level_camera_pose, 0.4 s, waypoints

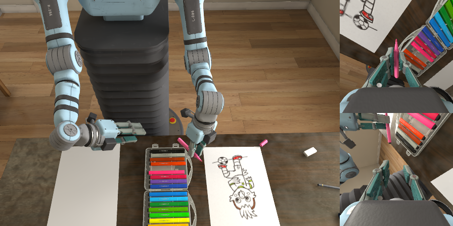R -114 696 434, 67 62 41, -53 79 -32, 36. L 80 756 405, -12 99 -10, -75 -16 -64, 12. Camera 818, 0 80 60, 100 0 0
R472674358567562541447579468036 L520689351488599490425484436012

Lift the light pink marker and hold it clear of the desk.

L496682352465591478424459449007
